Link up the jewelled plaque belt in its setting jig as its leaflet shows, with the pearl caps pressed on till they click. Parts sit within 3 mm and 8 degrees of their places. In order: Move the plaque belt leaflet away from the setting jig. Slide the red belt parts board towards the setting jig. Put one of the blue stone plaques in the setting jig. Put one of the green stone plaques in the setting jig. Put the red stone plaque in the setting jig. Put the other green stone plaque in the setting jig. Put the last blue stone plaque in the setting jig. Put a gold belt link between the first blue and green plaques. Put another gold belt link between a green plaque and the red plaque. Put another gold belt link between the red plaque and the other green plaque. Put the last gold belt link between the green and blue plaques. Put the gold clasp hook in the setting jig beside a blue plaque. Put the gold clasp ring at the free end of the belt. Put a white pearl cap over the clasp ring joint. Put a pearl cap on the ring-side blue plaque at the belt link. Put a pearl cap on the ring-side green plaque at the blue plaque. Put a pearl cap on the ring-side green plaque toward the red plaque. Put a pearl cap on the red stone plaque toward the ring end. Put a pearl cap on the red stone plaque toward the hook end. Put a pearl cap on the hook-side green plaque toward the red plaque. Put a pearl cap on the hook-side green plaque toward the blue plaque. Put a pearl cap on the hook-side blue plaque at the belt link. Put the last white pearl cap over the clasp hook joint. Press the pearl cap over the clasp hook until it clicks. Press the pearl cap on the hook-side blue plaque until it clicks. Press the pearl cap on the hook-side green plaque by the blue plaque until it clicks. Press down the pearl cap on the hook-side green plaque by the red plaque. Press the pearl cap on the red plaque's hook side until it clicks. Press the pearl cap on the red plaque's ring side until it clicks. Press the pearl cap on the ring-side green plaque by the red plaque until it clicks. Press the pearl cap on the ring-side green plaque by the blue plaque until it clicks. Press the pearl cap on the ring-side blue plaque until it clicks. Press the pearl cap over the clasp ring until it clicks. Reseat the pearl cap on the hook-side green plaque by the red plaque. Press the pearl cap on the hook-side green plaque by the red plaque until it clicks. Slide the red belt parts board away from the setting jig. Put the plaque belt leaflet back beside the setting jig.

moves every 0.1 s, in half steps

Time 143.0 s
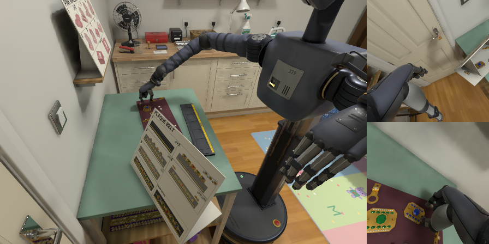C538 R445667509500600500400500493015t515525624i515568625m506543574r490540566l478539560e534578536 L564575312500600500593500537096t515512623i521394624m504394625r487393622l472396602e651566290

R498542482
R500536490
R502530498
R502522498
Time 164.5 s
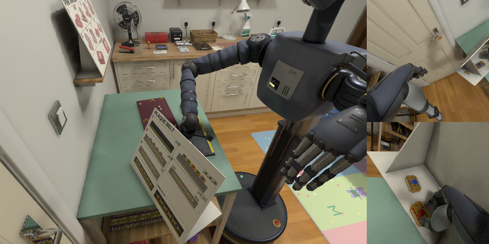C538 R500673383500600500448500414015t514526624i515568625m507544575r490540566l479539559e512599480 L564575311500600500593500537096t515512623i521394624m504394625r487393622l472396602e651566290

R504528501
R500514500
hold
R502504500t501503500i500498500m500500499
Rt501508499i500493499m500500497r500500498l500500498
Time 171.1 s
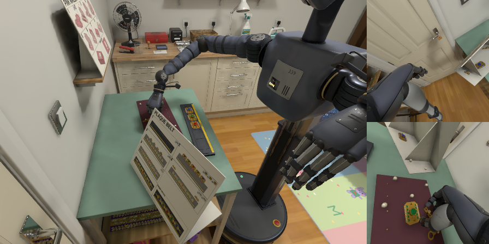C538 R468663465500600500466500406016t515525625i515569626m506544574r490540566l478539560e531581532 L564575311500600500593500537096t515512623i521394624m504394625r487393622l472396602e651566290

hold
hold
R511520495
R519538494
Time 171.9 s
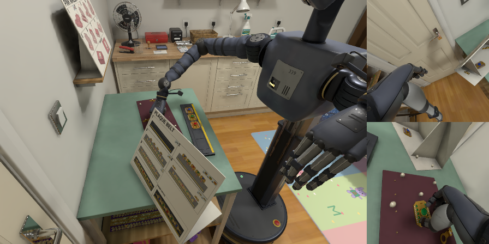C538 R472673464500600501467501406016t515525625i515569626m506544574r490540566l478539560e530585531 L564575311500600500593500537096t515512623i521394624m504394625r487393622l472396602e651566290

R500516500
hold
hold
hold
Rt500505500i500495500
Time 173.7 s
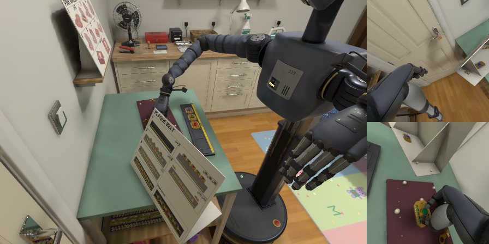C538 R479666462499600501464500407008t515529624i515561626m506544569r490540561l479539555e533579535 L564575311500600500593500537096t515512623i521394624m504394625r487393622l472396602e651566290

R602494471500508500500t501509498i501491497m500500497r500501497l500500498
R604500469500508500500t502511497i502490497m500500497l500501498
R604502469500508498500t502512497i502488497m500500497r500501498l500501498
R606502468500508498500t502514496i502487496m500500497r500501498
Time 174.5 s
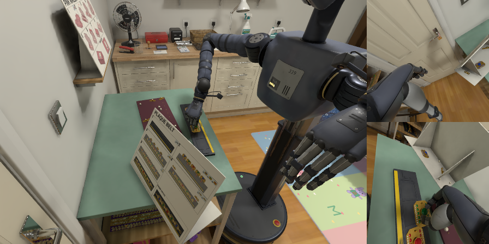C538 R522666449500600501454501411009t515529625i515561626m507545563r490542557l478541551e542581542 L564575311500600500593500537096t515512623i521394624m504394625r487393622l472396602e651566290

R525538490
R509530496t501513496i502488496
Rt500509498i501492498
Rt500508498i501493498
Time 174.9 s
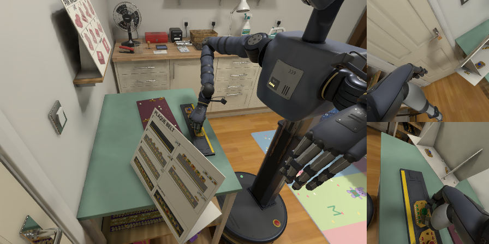C538 R526672448500600500452500412009t515529625i515561626m507545563r489543556l478542551e541585540 L564575311500600500593500537096t515512623i521394624m504394625r487393622l472396602e651566290

Rm500499501r500500501l501500501
R500500502500498500500
R496500501500496500500m500499502l501499501
R494500499500492500500
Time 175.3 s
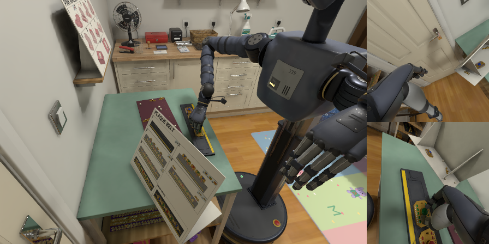C538 R526672448500600500454500411009t515529625i515562626m507544564r490542557l478541552e541585540 L564575311500600500593500537096t515512623i521394624m504394625r487393622l472396602e651566290

R496502499
hold
R500504500
R500506500
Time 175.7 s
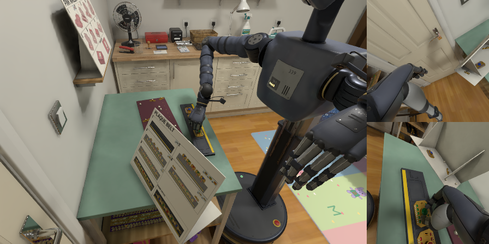C538 R525672448500600500456500410009t515529624i515562626m507544565r490542557l479541552e541585540 L564575311500600500593500537096t515512623i521394624m504394625r487393622l472396602e651566290

R500508500
R500508500
R500506500
hold
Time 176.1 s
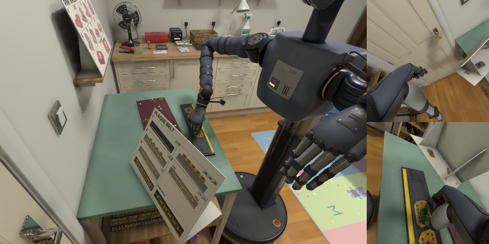C538 R525674448500600500456500410009t515529624i515561626m507544565r490542557l479541552e540586539 L564575311500600500593500537096t515512623i521394624m504394625r487393622l472396602e651566290

Rt501509498i501491497
Rt501510498i502489497m500501499l500501500
Rt501508498i501491497
Rt500503499i500497499m500500499l500500499
Rt500499500i500501500m500499501l500499500
Rt500498500i500503500
Rt500497500i499504500
Rt500496500i499505500
Rt500495500i499507500m500499503r500498503l501500502
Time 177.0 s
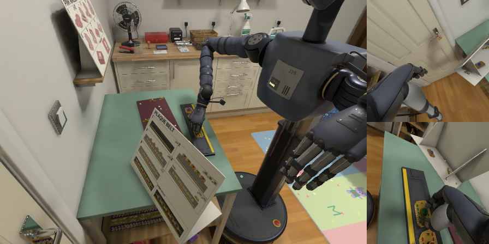C538 R525674448500600500456500410012t515527624i515564625m507544565r490542557l478541552e540586539 L564575311500600500593500537096t515512623i521394624m504394625r487393622l472396602e651566290

Rm500498504r500498504l501499505
Ri500505500m500500507r501497504
Rr500500505
R498496500r500500504l500500502
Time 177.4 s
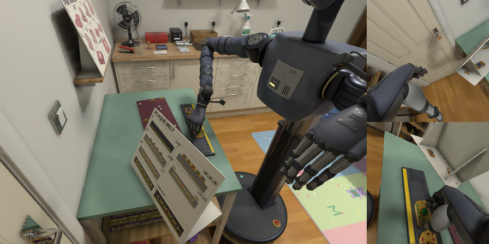C538 R525674448500600500456500410019t515523624i515570625m507543572r490540562l479540557e540586539 L564575311500600500593500537096t515512623i521394624m504394625r487393622l472396602e651566290

R500474498t501504500i501498500m499501502r500501504l500500503
R500452490500502500500t501510498i501491498m499500500r500501500l500500501
R503452456500508500500t501515497i502486497m500500497r500500497l501500498
R509468420500516500500t500501500i500499500m500500501r500500501l501500501e450536450
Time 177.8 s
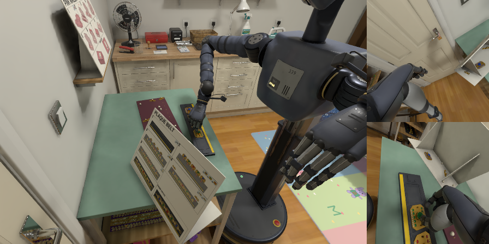C538 R525666444500600500454500411007t516531623i516563624m506543572r490541564l478540558e539585539 L564575312500600500593500537096t515512623i521394624m504394625r487393622l472396602e651566290

R510484397500520500500t499494501i499505501r500500502l500500501e433560421
R509494392500522500500i498507502m500500502r500500502e433568402
R508498390500522500500i499503501m500500501r500500501l500500501
R510496389500522502500
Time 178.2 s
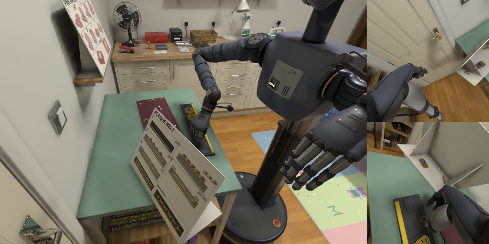C538 R527665425500600500442500418015t515526624i515568625m506543574r490540566l478539559e526598520 L564575311500600500593500537096t515512623i521394624m504394625r487393622l472396602e651566290

R513498391500522502500
R513498391500524500500
R510498389500524500500e483548367
R508498390500522502500e491538367
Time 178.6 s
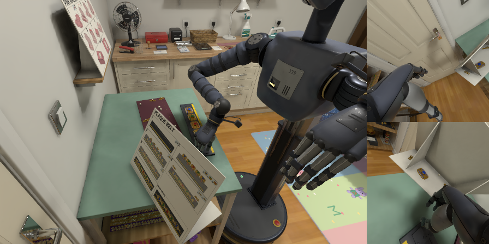C538 R529664399500600500427501431016t515525624i515568626m506543574r490540566l479539560e520611492 L564575311500600500593500537096t515512623i521394624m504394625r487393622l472396602e651566290

R504498390500522502500e502532372
R497498396500522500500e511524383
R471500414498514500500e506506415
R444502435498506502500e497492448
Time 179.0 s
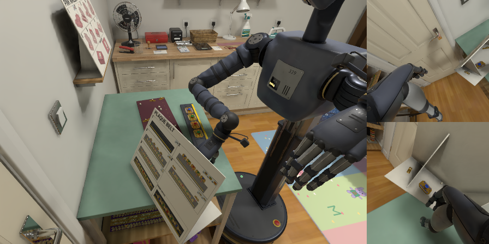C538 R528664377500600501418500442016t515525624i515568626m506543574r490540566l479539560e521616468 L564575311500600500593500537096t515512623i521394624m504394625r487393622l472396602e651566290

R426504451e493484469
R419504461e491482477
R430504471e492484483
R446502477
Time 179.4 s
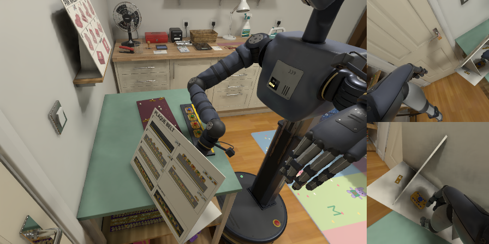C538 R512665368500600501418500443016t515525624i515568626m506543574r490540566l479539560e519612462 L564575312500600500593500537096t515512623i521394624m504394625r487393622l472396602e651566290

R469500489
hold
hold
hold
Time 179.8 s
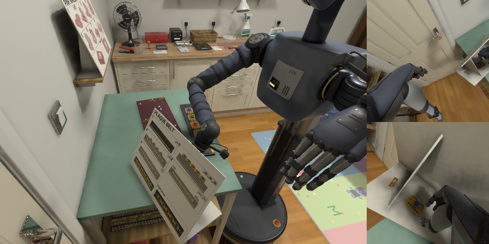C538 R508665366499600500418500443016t515525624i515568626m506543574r490540566l479539560e519612461 L564575311500600500593500537096t515512623i521394624m504394625r487393622l472396602e651566290

R494516483
R486534466
R485542462
R487538470500500500500
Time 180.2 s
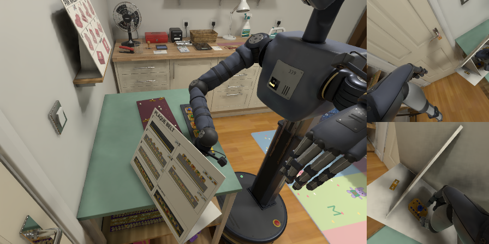C538 R506671361500600500418500443016t515525624i515568626m506543574r490540566l479539560e522613456 L564575311500600500593500537096t515512623i521394624m504394625r487393622l472396602e651566290

R492534481
R497528495
R500518500
hold
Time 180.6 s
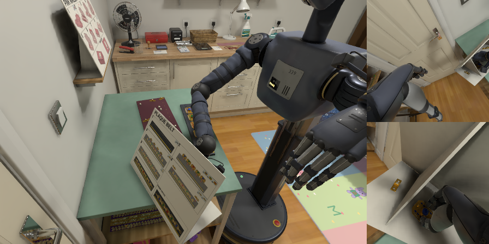C538 R505676358499600500418500443015t515525624i515568625m506543574r490540566l479539560e524615453 L564575312500600500593500537096t515512623i521394624m504394625r487393622l472396602e651566290

hold
Ri500501500
Rt500504500i500496500
hold
Ri500495500
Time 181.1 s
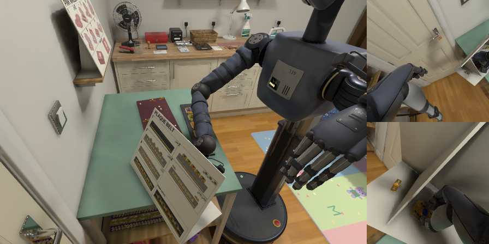C538 R505676358499600500418499443014t515526624i515567625m506543574r490540566l479539560e524615453 L564575312500600500593500537096t515512623i521394624m504394625r487393622l472396602e651566290

Rt500499500i500494500
Ri501494500
Ri501493500
Ri501492499
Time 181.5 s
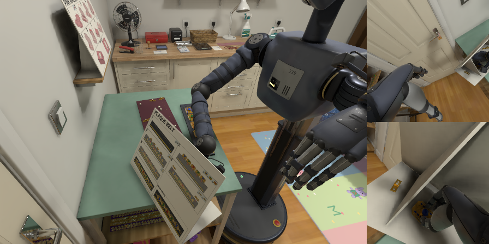C538 R505676358499600500418499443012t514526624i515562626m506543574r490540566l479539560e524615453 L564575311500600500593500537096t515512623i521394624m504394625r487393622l472396602e651566290

Ri501492499
Rt501505499i501495498r500500499
Rt501512498i501492497m500500498r500500497l500500498
Rt502518496i502488495m500500497
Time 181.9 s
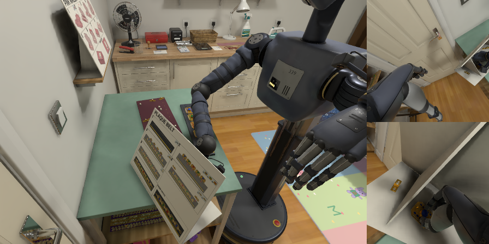C538 R505676358499600500418499443011t515525624i516559625m506543574r490540565l479539559e524615453 L564575311500600500593500537096t515512623i521394624m504394625r487393622l472396602e651566290

Rr500500497l501500497
R501500504i502486495m500500497r500500497
R503480512m500500497r500500497l501501498e488488511
R509458521m500500497r500500497l501500498
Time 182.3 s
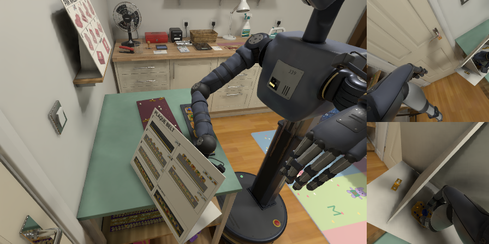C538 R506675359500600500418500443009t515527624i516559625m506544570r490540562l479540556e523615454 L564575311500600500593500537096t515512623i521394624m504394625r487393622l472396602e651566290

R520446536m500500497r500500497l500500498
R538450551
R556466551m500500497r500501497l500500498
R573484543e501508531
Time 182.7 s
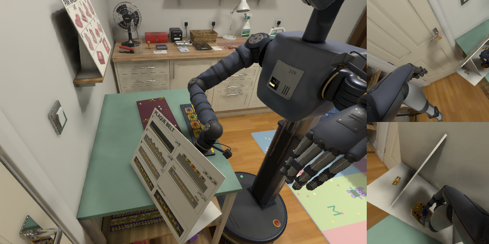C538 R513665368499600500418499443009t515527624i516559625m506544567r490540559l479540554e520613463 L564575312500600500593500537096t515512623i521394624m504394625r487393622l472396602e651566290

R581494539m500500497l500501498e505512521
R577494540e507516521
R562498558502502500500m500501498r499501499e506516538
R542500579502504498500e505510558
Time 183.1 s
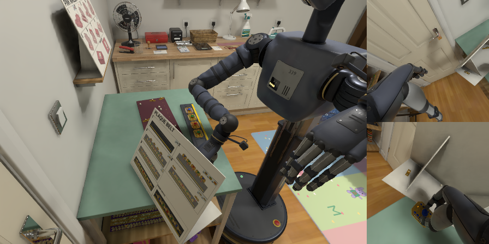C538 R528664378499600500418499443010t515527624i516559625m507544564r490541557l478541552e521616469 L564575311500600500593500537096t515512623i521394624m504394625r487393622l472396602e651566290

R519500596500506498500m500501499l500501499e502502582
R503502606500508500500r500501499e502494594
R495502608500510500500e506488599
R497502605502508500500e510482602
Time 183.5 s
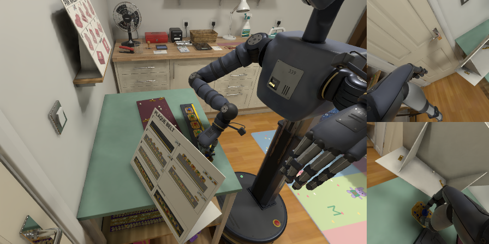C538 R530664399499600499415499448010t515527624i516559625m507545563r490542556l478542551e522616488 L564575312500600500593500537096t515512623i521394624m504394625r487393622l472396602e651566290

R497504605502508500500e515476603
R497504605502508500500e521470604
R498510601500508500500e528470600
R497516589500508500500e530470588
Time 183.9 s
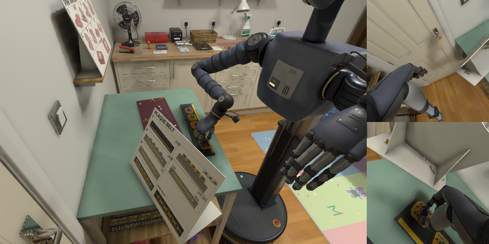C538 R530665421499600500412499453010t515527624i516559625m507545563r490542556l478542551e527610510 L564575311500600500593500537096t515512623i521394624m504394625r487393622l472396602e651566290

R499532560
R500538527
R500528508
hold
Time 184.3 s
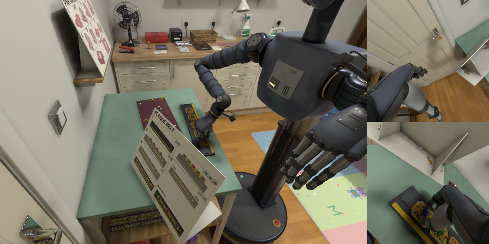C538 R530672430500600500411500455010t515527624i516559625m507545563r490542556l478542551e531608518 L564575311500600500593500537096t515512623i521394624m504394625r487393622l472396602e651566290

hold
hold
R497500497500502500500
R495500495500506500500
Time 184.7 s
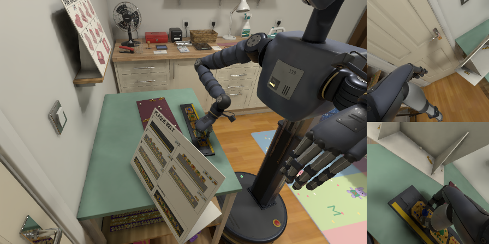C538 R529672430500600500411500455010t515527624i516559625m507545563r490542556l478542551e531609518 L564575312500600500593500537096t515512623i521394624m504394625r487393622l472396602e651566290

R495502497
hold
R500504500
R500506500
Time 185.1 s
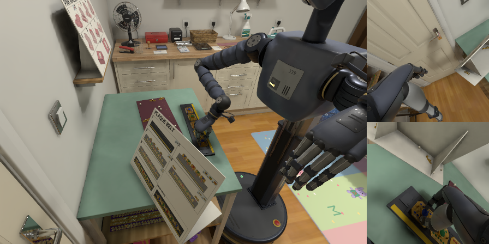C538 R529672429500600500410500457010t515527624i516559625m507545563r490542556l478542551e531609517 L564575311500600500593500537096t515512623i521394624m504394625r487393622l472396602e651566290

R500508500
R500510500
Ri502487496r500501500
hold
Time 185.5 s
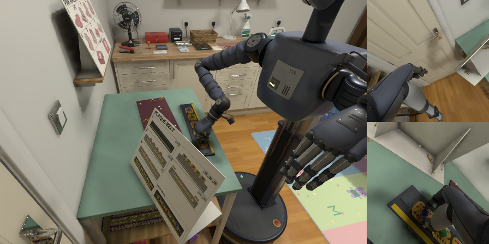C538 R529674429499600500410500457010t515527624i516559625m507545563r490543556l478542551e531610517 L564575311500600500593500537096t515512623i521394624m504394625r487393622l472396602e651566290

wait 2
Rt501508498i501493498
Rt500499500i500499500
Rt500498500i500501500
Rt500497500i500503500
Rt500497500i499504500
Rt500496500i499509500m500500502r500499502l500499501
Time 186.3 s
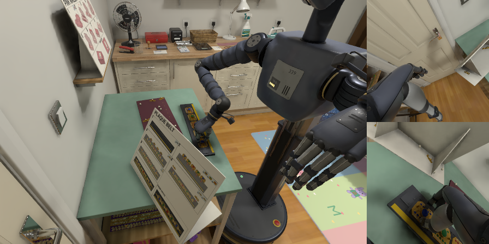C538 R529674429499600500410500457014t514524624i516561626m507545563r490543556l478542551e531610517 L564575311500600500593500537096t515512623i521394624m504394625r487393622l472396602e651566290

Rt500499500i499510500m500501504r500500504l500500503
Rt501502500i500509499m500499504r500499504l500499503
Ri500506499m500498507r500497504l501498506
Ri500500499m500499506r500497504
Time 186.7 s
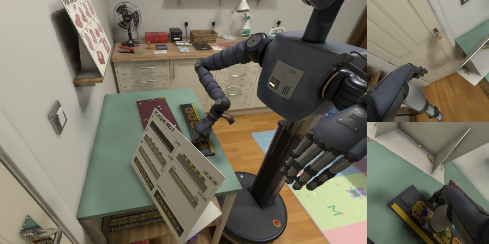C538 R529674429500600500410500457020t515523624i515571625m507545567r490542560l478541554e531610517 L564575311500600500593500537096t515512623i521394624m504394625r487393622l472396602e651566290

R498486500t501503500i500498501m500500506r500498504l500500503
R498462500i500497501r500500502l500500502
R479452509500498500500t500501500r500500502
R448460524500492500500r500500502
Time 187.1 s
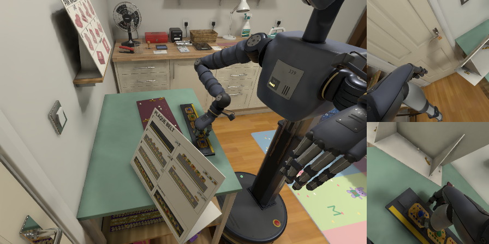C538 R527668430500600500410500457016t515526624i515569626m507544574r490540564l478539559e530607519 L564575311500600500593500537096t515512623i521394624m504394625r487393622l472396602e651566290

R422476538500490500500i500499500
R410488545500488500500r500501501e507432552
R406496548500488500500e510438545
R404498546500488500500e513448538
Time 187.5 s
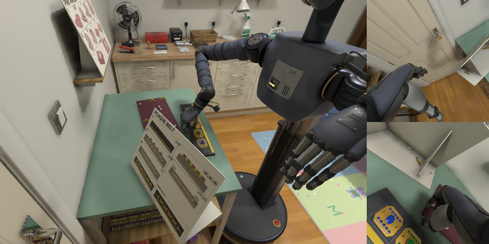C538 R512665437499600501413500450016t515526624i515569626m507544574r490540566l478539559e531593529 L564575312500600500593500537096t515512623i521394624m504394625r487393622l472396602e651566290

R406500546500488500500e512460528
R406498546498488500500e508466519
R404498546498488500500
R404498548500488500500
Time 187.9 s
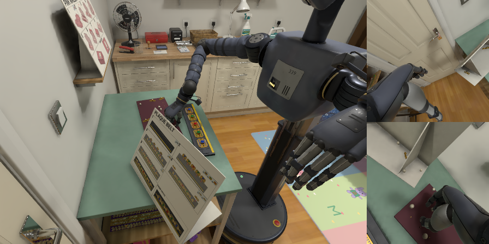C538 R489664448500600500419500442016t515526624i515569626m507544574r490540566l478539559e533586533 L564575311500600500593500537096t515512623i521394624m504394625r487393622l472396602e651566290

R406500548500488500500
R406500546500488500500
R406500546500488500500
R406498546500488500500
